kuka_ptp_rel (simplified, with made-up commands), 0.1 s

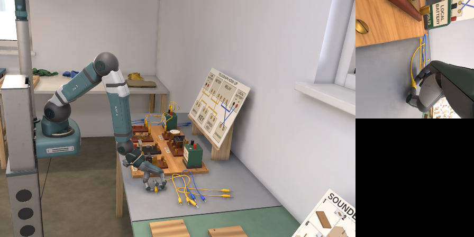R joints 41 40 131 -43 -51, 426 -341 2, -1 -61 -79, 100 -5 2, 3, tips 17 32 106, 18 58 108, 6 43 73. Torso joints 649. Base. Camera -1 -1443 755, 39 86 -33, 92 -39 7

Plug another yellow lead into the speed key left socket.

GRIP(0.0)
SET_thumb({thumb_x 1.0, thumb_y -0.6, thumb_z -1.6})
SET_index({index_x 0.9, index_y 0.4, index_z -1.7})
